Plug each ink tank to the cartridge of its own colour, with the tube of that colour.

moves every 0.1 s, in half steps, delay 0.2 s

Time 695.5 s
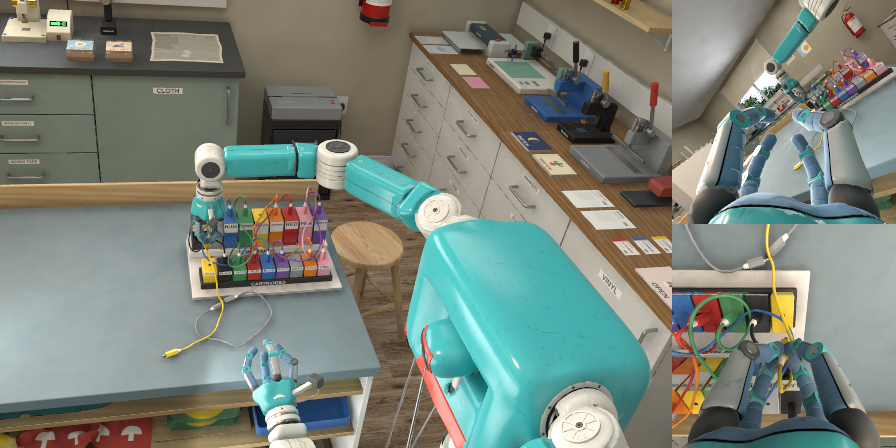C534 R452750583500600499414500551005t500492622i507500621m500510622r488500624e524692590 L495736480469474591595500532030t500522623i522500623m500479624r478500623e549726374

R497494495503474498500
R492492491506458499500e489494488
R491492489509446500500e490494490
R491490489509440500500e490496490
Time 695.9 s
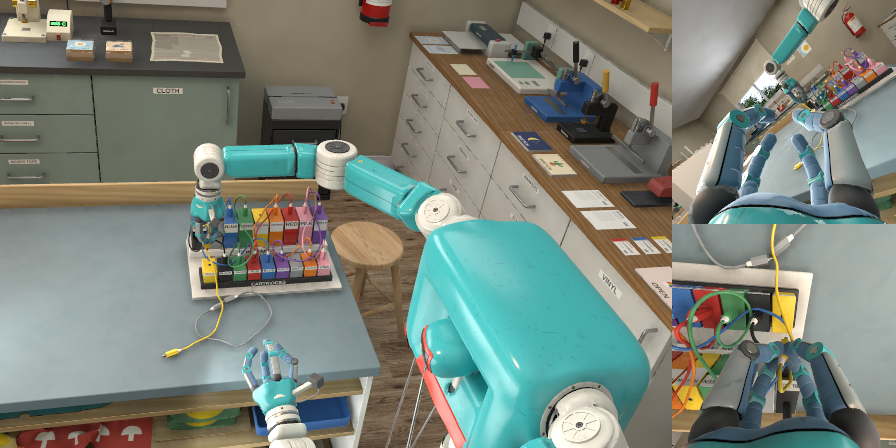C534 R451750582501600501408500539005t500492622i506500621m500510622r487500624e523692589 L495736480469474591595500532030t500522623i522500623m500479624r478500623e549726374

R491492489509438500500e491496492
R493492488508438502500
R497496490508438502500
R500498491506438503500
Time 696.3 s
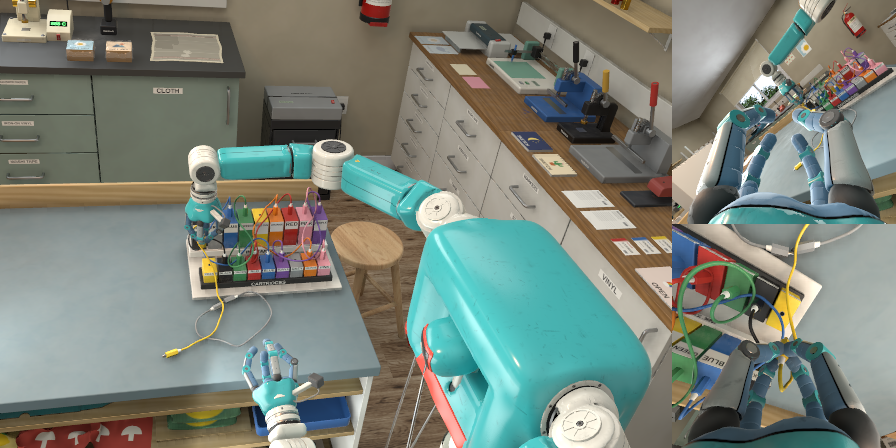C534 R449748580498600508400499495005t500492622i506500621m500510622r487500624e522691587 L495736480469474591595500532030t500522623i522500623m500479624r478500623e549726374

R502500492506438503500
R505502493507438505500
R507504492506440506500
R508504493506442506500
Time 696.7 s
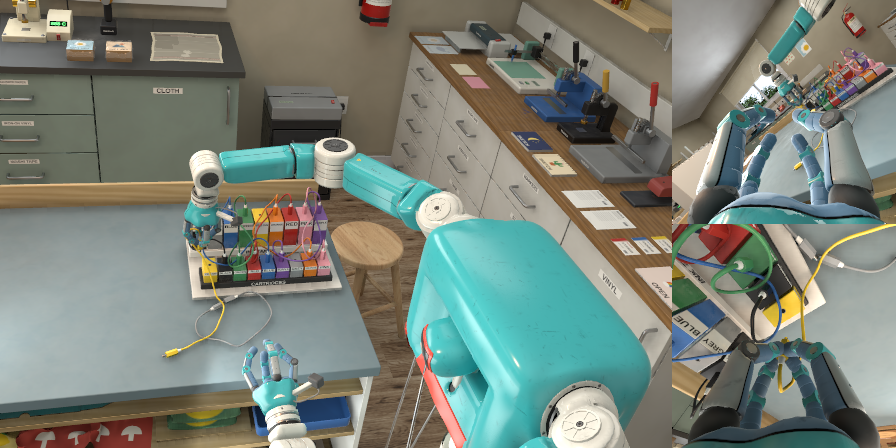C534 R448749578491599511414498450005t500492622i506500621m500510622r487500624e524690590 L495736480469474591595500532030t500522623i522500623m500479624r478500623e549726374

R507502496504448507500
R504502495503460505500
R505500497502474503500
R503498498501486502500
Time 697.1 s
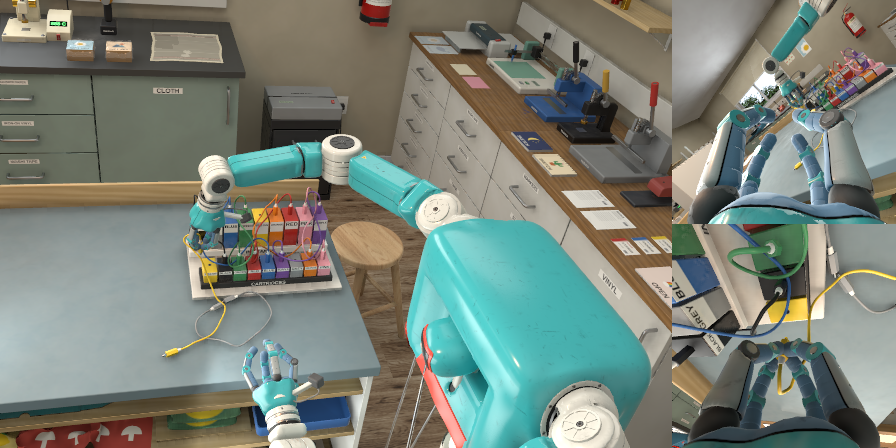C534 R449750576482598510444497418005t500492622i506500621m500510622r487500624e528690594 L495736480469474591595500532030t500522623i522500623m500479624r478500623e549726374

hold
hold
R506510499499500498500
R512524498
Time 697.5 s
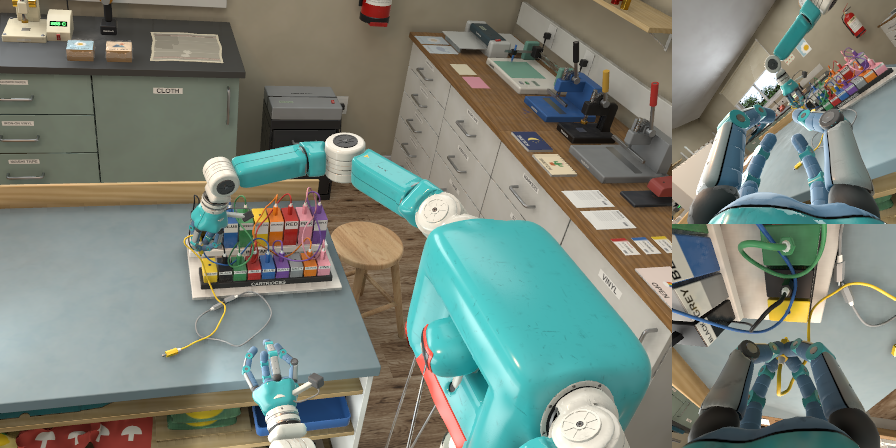C534 R449750576480598509449497414005t500492622i506500621m500510622r487500624e529690594 L495736480469474591595500532030t500522623i522500623m500479624r478500623e549726374

R513530499
R510526506
R507516517
R508504526
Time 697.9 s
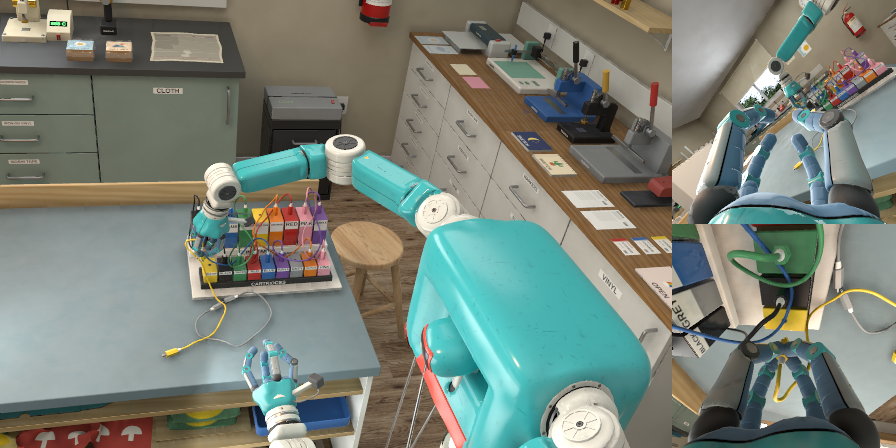C534 R451756576481598508449497414005t500492622i506500621m500510622r487500624e530692595 L495736480469474591595500532030t500522623i522500623m500479624r478500623e549726374

R511498528e510488510
R515496526
R513496515
R512496505
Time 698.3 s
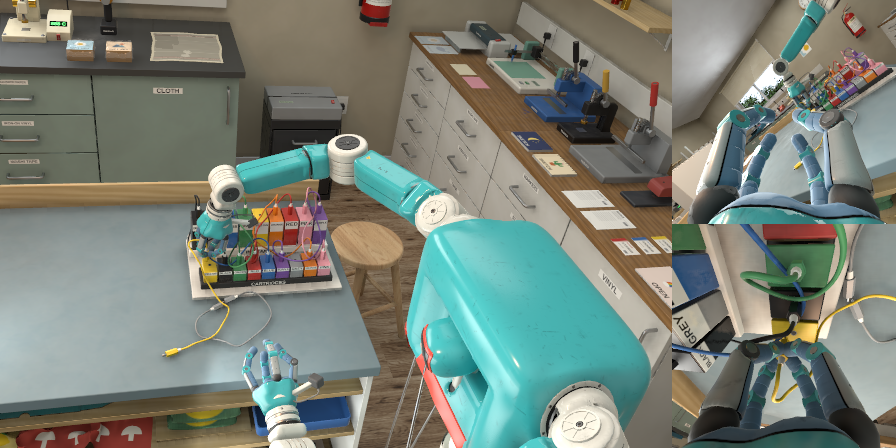C534 R453757581481598508449497414005t500492622i506500621m500510622r487500624e532690597 L495736480469474591595500532030t500522623i522500623m500479624r478500623e549726374

R509498488
R508498473
R503498473
R498500485
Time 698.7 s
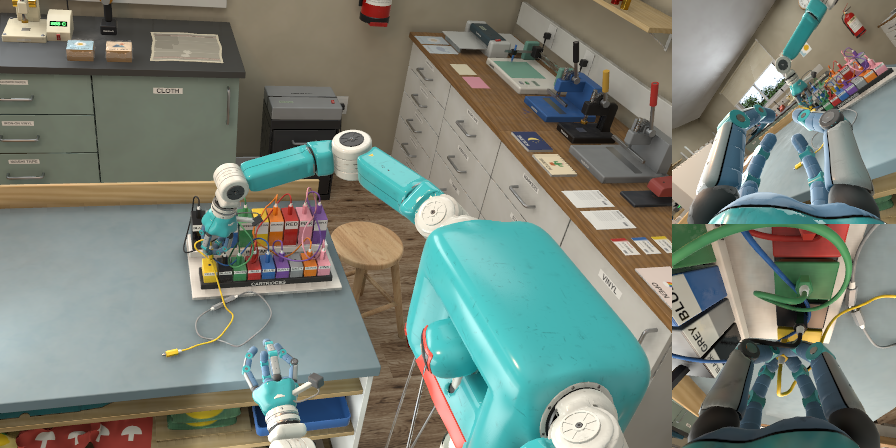C534 R455757579481598508449497414005t500492622i506500621m500510622r487500624e533690598 L495736480469474591595500532030t500522623i522500623m500479624r478500623e549726374

R495504496 L503498501
R496506500499500498500
R501510502501500497500
R504516502501500497500t500527477i466500465m500464465r541500460
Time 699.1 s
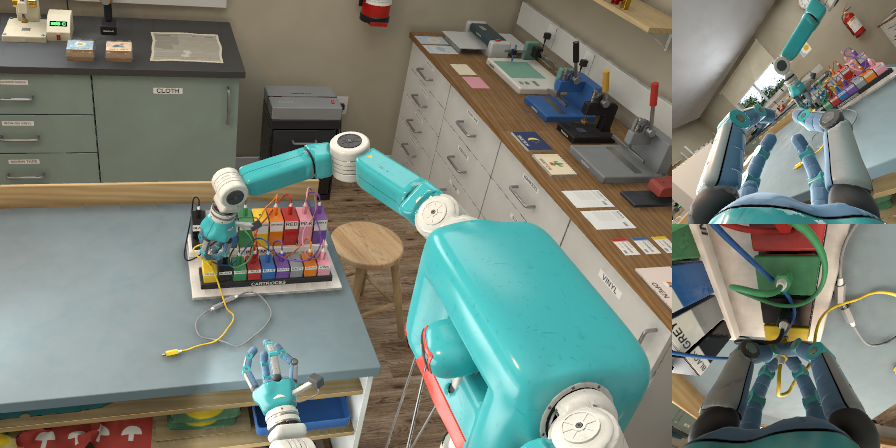C534 R454758578481598508449497414005t500492622i506500621m500510622r487500624e532691596 L495736480469474591595500532030t500522623i522500623m500479624r478500623e549726374

R506518503t500530473i463500459m500461459r543500453
Rt500532469i462500453m500460453r545500447
Rt500532470
hold
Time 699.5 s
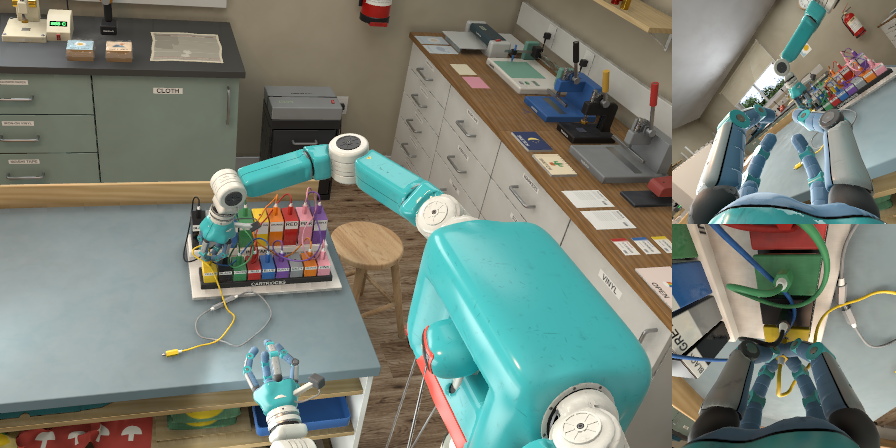C534 R454759578482598508449498414004t500492621i506500621m500510621r487500624e531691596 L495736480469474591595500532030t500522623i522500623m500479624r478500623e549726374

Ri462500454
R503520505500500496500
R506530506
R506536506502502495500
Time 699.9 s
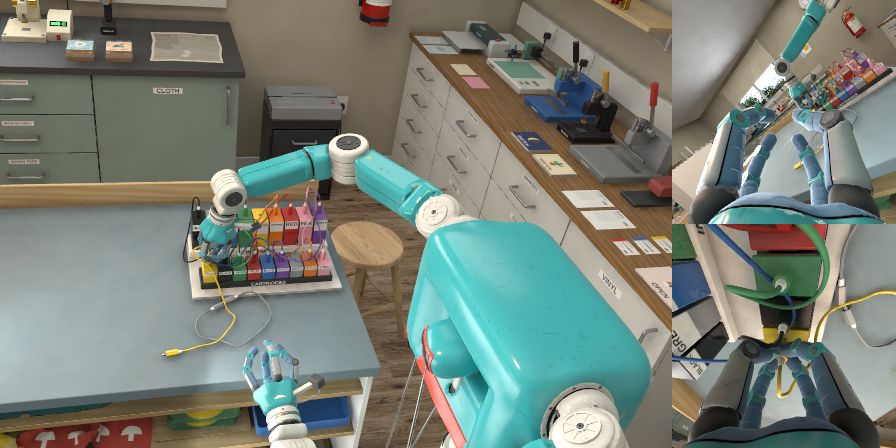C534 R454759577482598508449498414004t500493621i506500621m500510621r487500624e531692596 L495736480469474591595500532030t500522623i522500623m500479624r478500623e549726374

R507540508
R507538508502500495500
hold
hold
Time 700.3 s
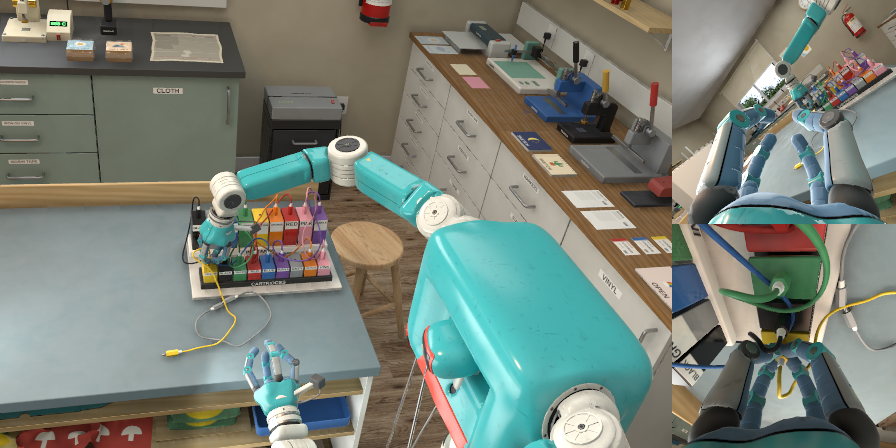C534 R455761577483598508449498414003t500493621i506500620m500510621r487500624e531693596 L495736479469474591595500532030t500522623i522500623m500479624r478500623e549726374

R505532509
R504530507
R503522505
R504514502501500497500
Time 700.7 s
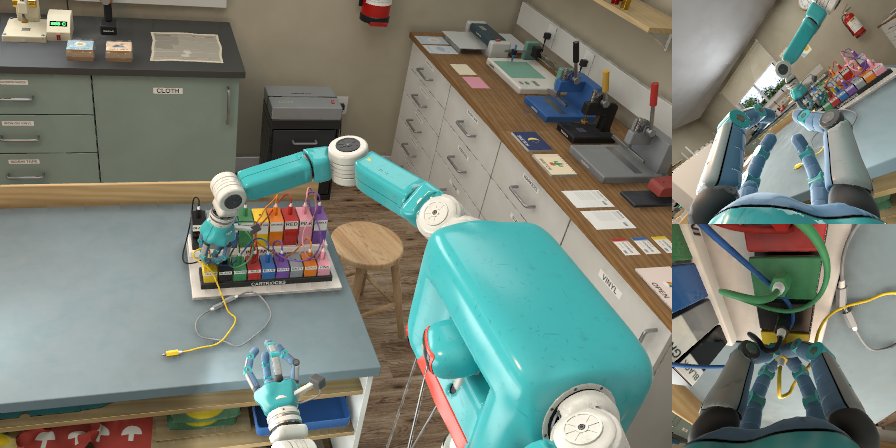C534 R455761577483598508449498414004t500493621i506500620m500510621r487500624e531693596 L495736479469474591595500532030t500522623i522500623m500479624r478500623e549726374

R503504501500500500500
R502494499498500501500
hold
R502494499t500529474i464500460m500461459r544500453
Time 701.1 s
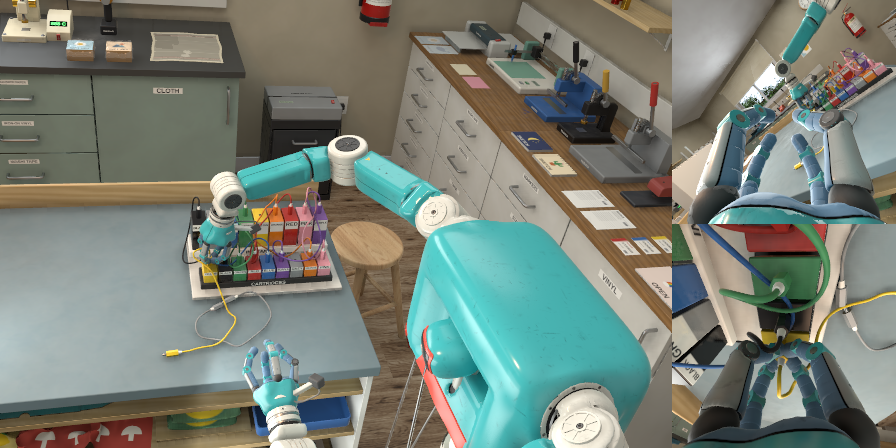C534 R455761577482598508449498414003t500493621i506500620m500510621r487500624e532692596 L495736480469474591595500532030t500522623i522500623m500479624r478500623e549726374

Rt500527478i466500466m500463465r542500459
Rt500528477i465500464m500463463r543500457
Rt500528476i465500462m500462461r543500455
R502496499t500520485i473500476m500470475r535500471
R502498499t500504497i493500495m500490494r514500491
Rt500489502i512500502m500508501r495500499
Rt500488502i514500502m500510502r493500499
Rt500488502i515500503m500511502
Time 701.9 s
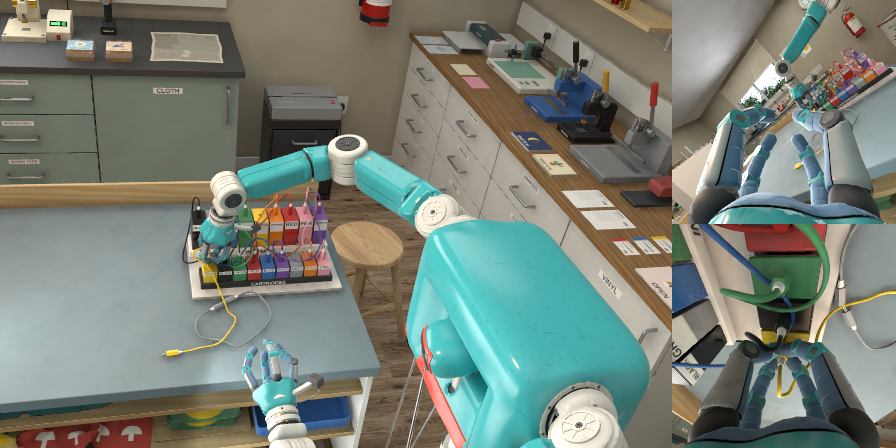C534 R455760577482598508449497414008t500490622i508500621m500511622r486500624e531692596 L495736480469474591595500532030t500522623i522500623m500479624r478500623e549726374

Rt500492501i508500502m500506502
Rt500495500i502500500m500502500r499500500
R501494502t500492499i504500500m500505500r495500500
R501476502t500491499i505500500m500506500r494500500
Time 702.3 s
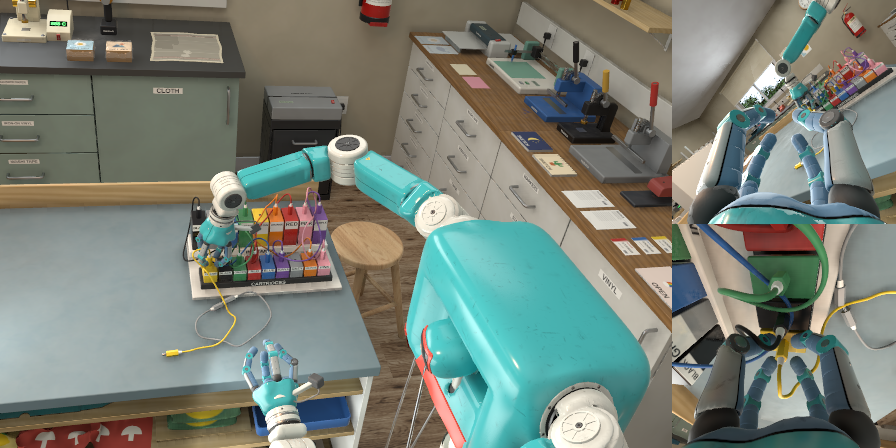C534 R455760577482598508449498414029t500477623i520500623m500520623r480500623e531692596 L495736480469474591595500532030t500522623i522500623m500479624r478500623e549726374

R503452501498500501500i505500500
R503422501495500498500t500498500m500503500
R503404501491500496500t500503501
R501402502489500497500t500505501
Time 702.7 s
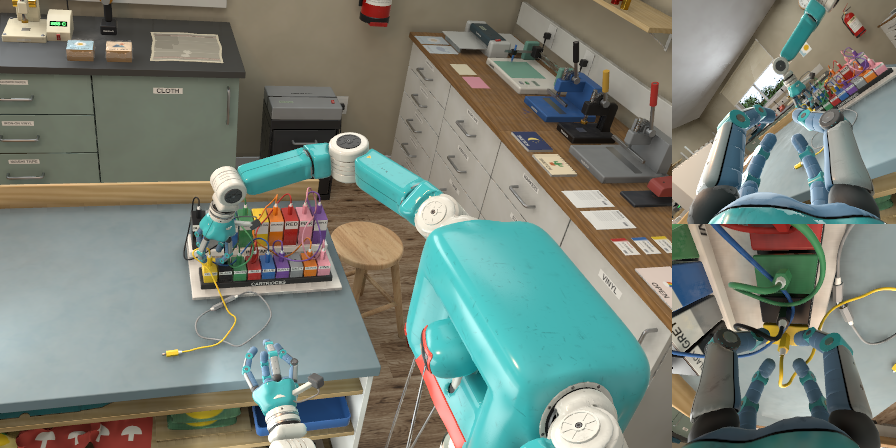C534 R455754577482598507449497414042t500469623i525500623m500525623r475500623e532688597 L495736480469474591595500532030t500522623i522500623m500479624r478500623e549726374

R501418502487500498500t500504500
R501438502489500497500
R502458499494500497500
R502480499497500499500
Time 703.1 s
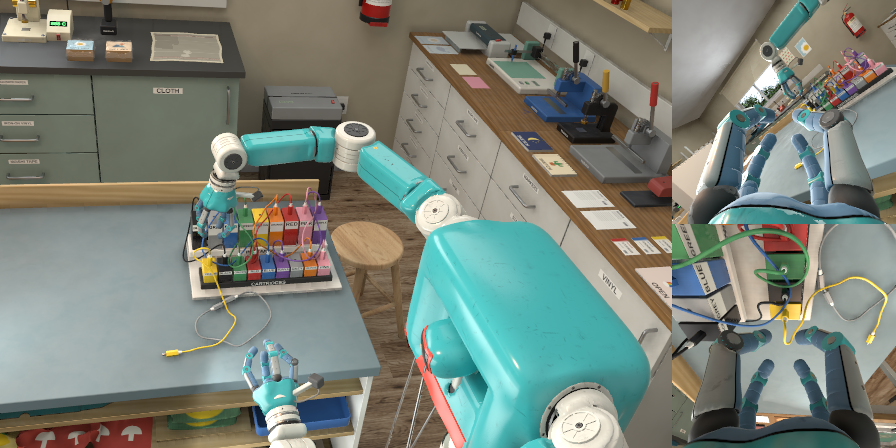C534 R455735577484599498448490415039t500474623i526500623m500526623r474500623e533682597 L495736480469474591595500532030t500522623i522500623m500479624r478500623e549726374

hold
R501498502
hold
R502498499499504498500e499494498
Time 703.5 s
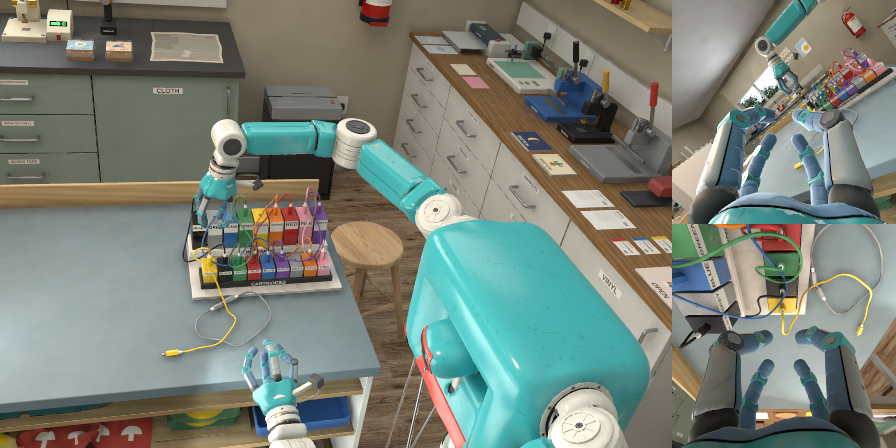C534 R455731577485599496448489415038t500474623i526500623m500526623r474500623e533682597 L495736480469474591595500532030t500522623i522500623m500479624r478500623e549726374

R501502490498514497500
R500508479497528495500
R498518469498546492500
R496522461496560489500
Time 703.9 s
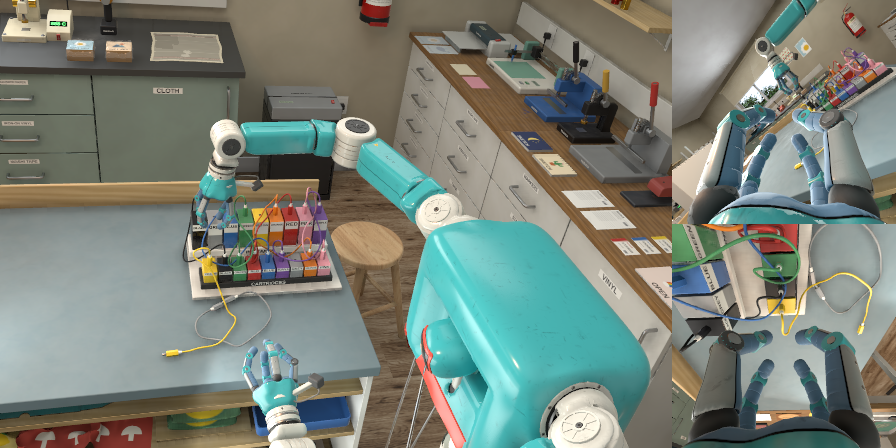C534 R455732576487599496442489419038t500474623i526500623m500526623r474500623e532682596 L495736480469474591595500532030t500522623i522500623m500479624r478500623e549726374

R495524455496568489500
R496524452499572489500
R496524452500570488500
R496524452500570491500
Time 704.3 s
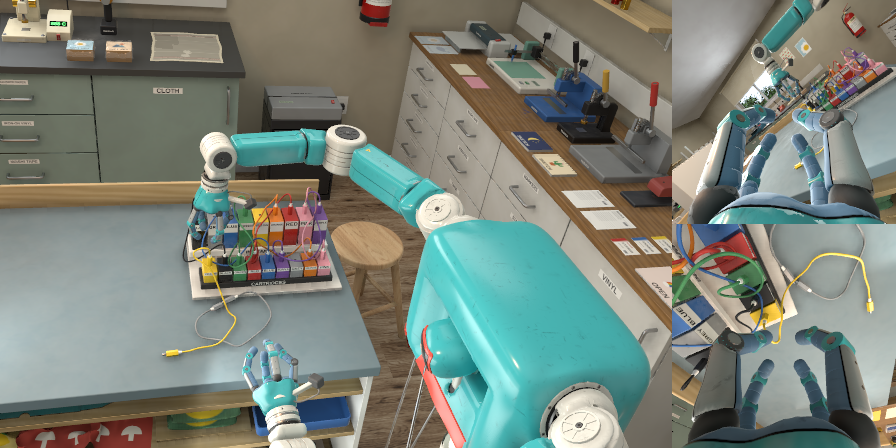C534 R454737567494600498412494453038t500474623i526500623m500526623r474500623e525686591 L495736480469474591595500532030t500522623i522500623m500479624r478500623e549726374

R497524454501572493500
R497526454501572497500e476512474
R497526454500572500500
R497524451500572500500
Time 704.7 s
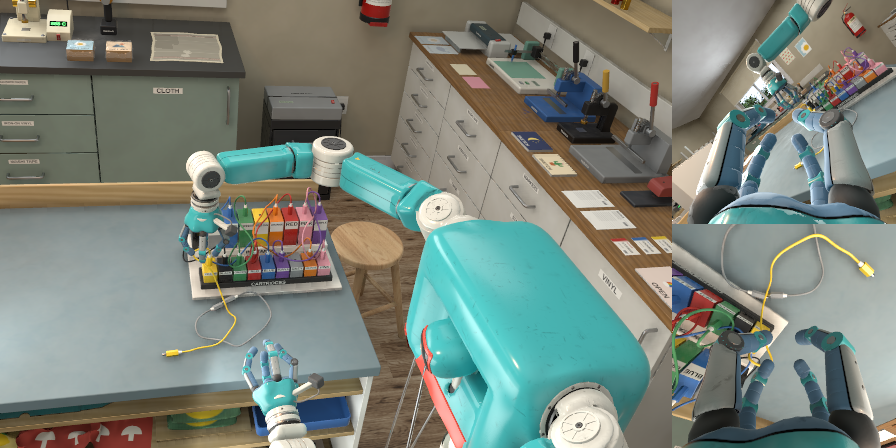C534 R452743556500600500400500505038t500474623i526500623m500526623r474500623e519690585 L495736480469474591595500532030t500522623i522500623m500479624r478500623e549726374

R497524451500572500500
R497524454500572500500
R497524454500572500500
R497526454501572502500
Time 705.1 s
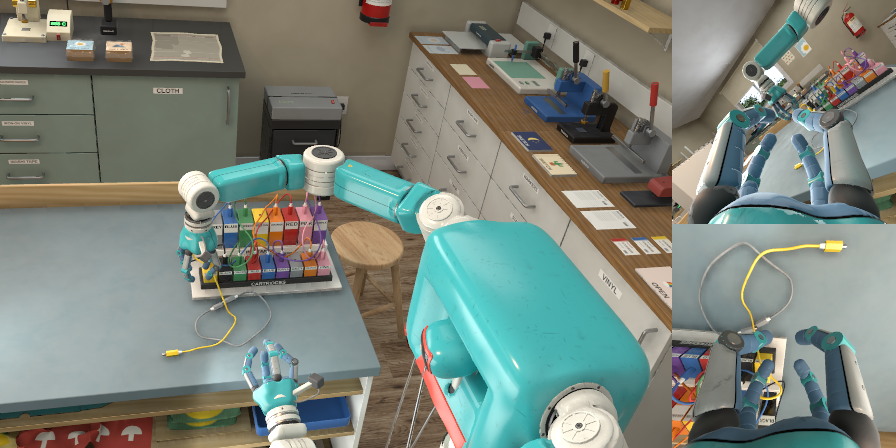C534 R451750545501600500421500561038t500474623i526500623m500526623r474500623e515694579 L495736480469474591595500532030t500522623i522500623m500479624r478500623e549726374

R497524454501572502500
R498524453498572501500
R497524451498572501500
R496526452500572500500e485516465
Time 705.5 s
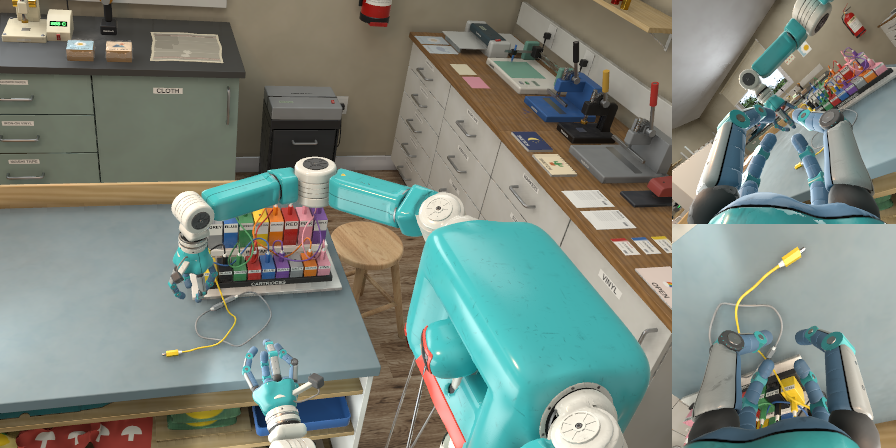C534 R450756534500600500463500593038t500474623i526500623m500526623r474500623e512699573 L495736480469474591595500532030t500522623i522500623m500479624r478500623e549726374

R496524452501572502500
R497524454501570502500
R500522459500564500500
R498518464500556500500
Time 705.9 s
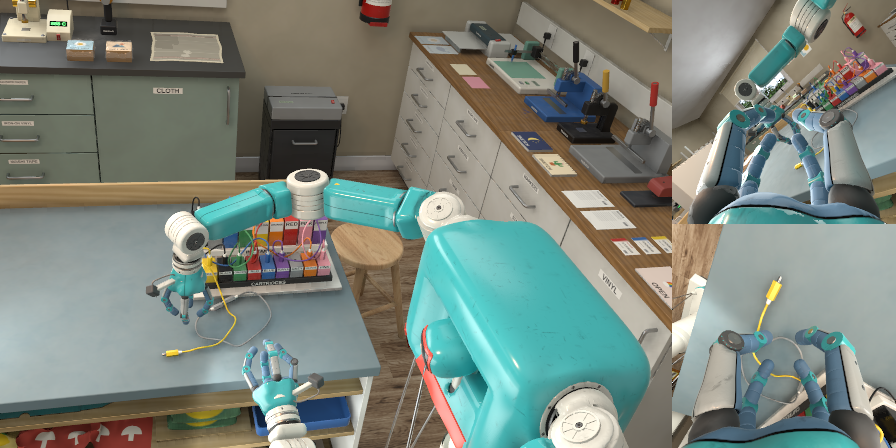C534 R449762524500600500516500599038t500474623i526500623m500526623r474500623e509703565 L495736480469474591595500532030t500522623i522500623m500479624r478500623e549726374

R499512473500540500500
R499506482500526500500
R501502493500514500500
hold
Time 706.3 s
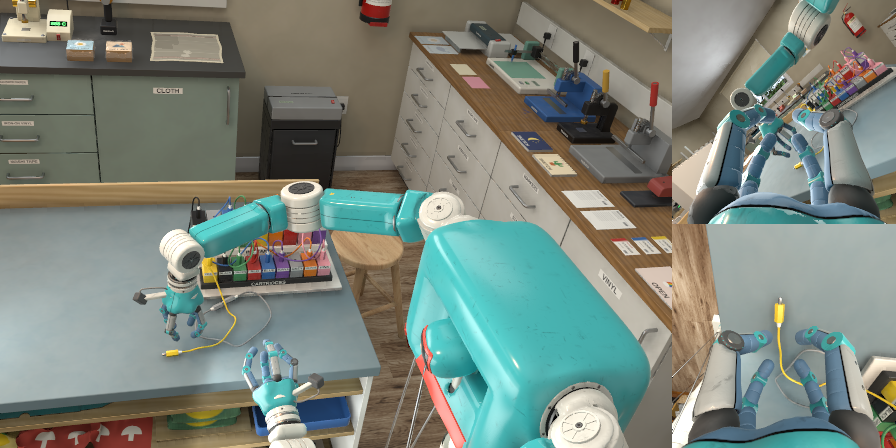C534 R448765518501600500544500590038t500474623i526500623m500526623r474500623e507706560 L495736480469474591595500532030t500522623i522500623m500479624r478500623e549726374

hold
R503498501
R502512499503498498500
R501528497508496493500
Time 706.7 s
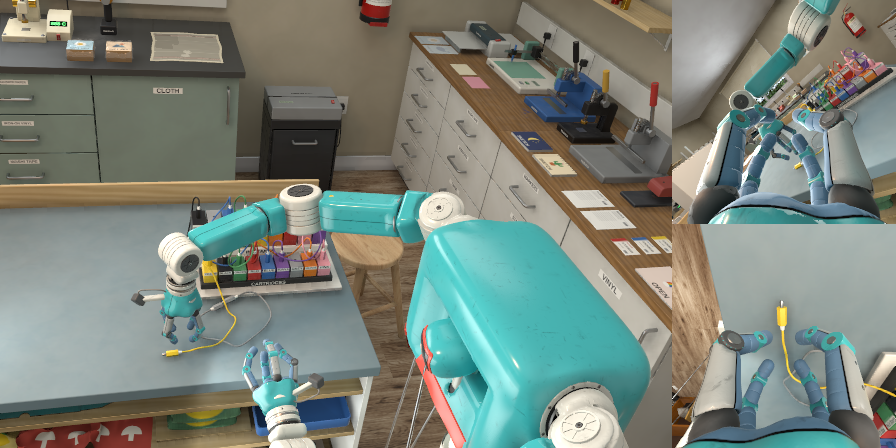C534 R448766517501600500548499588038t500474623i526500623m500526623r474500623e507706560 L495736480469474591595500532030t500522623i522500623m500479624r478500623e549726374

R501544497508496491500
R501550497508496491500
R502542499
R500528500
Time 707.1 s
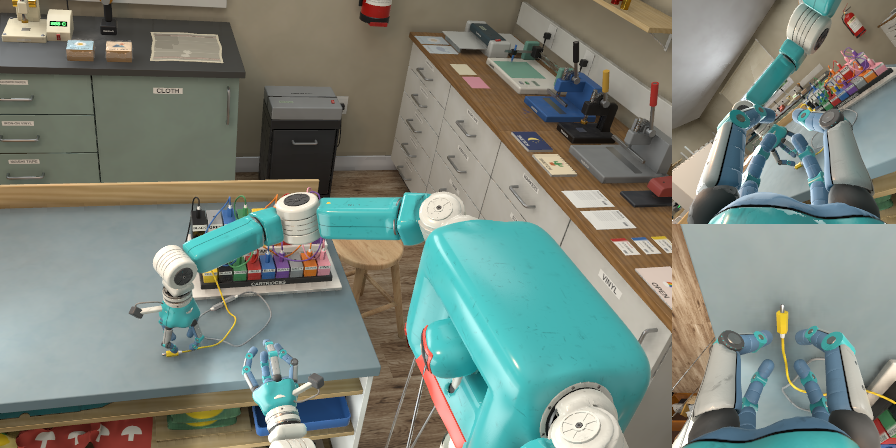C534 R448775517507600506545491589038t500474623i526500623m500526623r474500623e506709552 L495736480469474591595500532030t500522623i522500623m500479624r478500623e549726374

R501514502
hold
Rt500499501
hold
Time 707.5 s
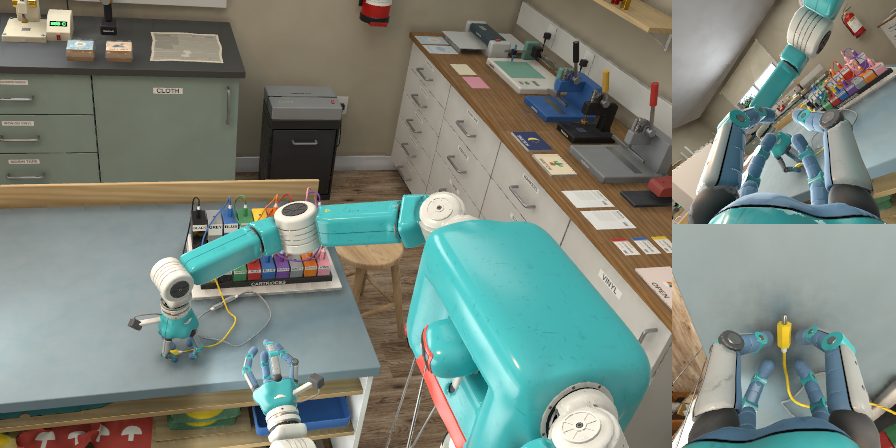C534 R448779517507600506545491589037t500475622i526500623m500526623r474500623e506711550 L495736480469474591595500532030t500522623i522500623m500479624r478500623e549726374

Rt500498501
R504498502
R504496502502502499500t500502501i496500500m500495500r504500500
Rt500511501i488500500m500488500r512500500
Rt500512500i488500500m500488500
Rt500505499i495500499m500496499r505500499
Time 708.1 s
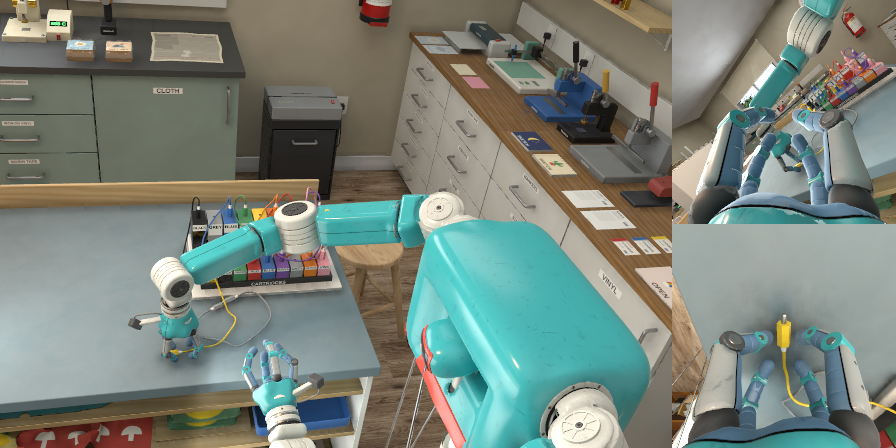C534 R448779517507600507545491589025t500481624i520500624m500519624r480500623e506711550 L495736480469474591595500532030t500522623i522500623m500479624r478500623e549726374

Rt500505498i492500497m500492497r507500497
Rt500508495i487500493m500488493r511500494
Rt500511494i484500491m500484491r515500492
Ri485500492m500489494r511500494
